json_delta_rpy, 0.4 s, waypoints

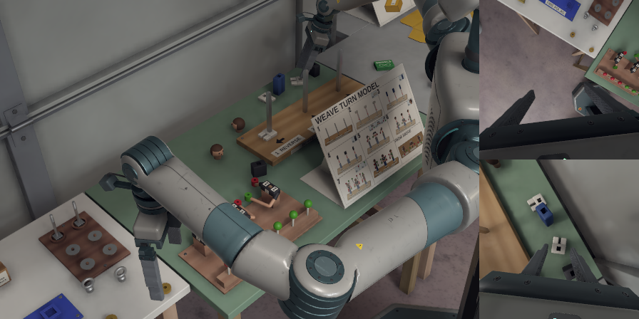R 484 -774 52, 33 10 -94, 27 -96 0, 57. L 628 426 380, 0 0 -100, 0 -100 0, 128. Base. Camera 304 1227 1357, 16 -74 -65, -98 -17 -5

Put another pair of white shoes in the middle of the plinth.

{"right": {"position": {"x": 0.5, "y": -1.7, "z": -6.0}, "rotation": {"roll": -0.1, "pitch": -0.1, "yaw": -0.1}}, "left": {"position": {"x": -0.2, "y": 0.1, "z": 0.1}}, "base": {"forward": 0.0, "left": 0.1, "turn_left": 0.0}}
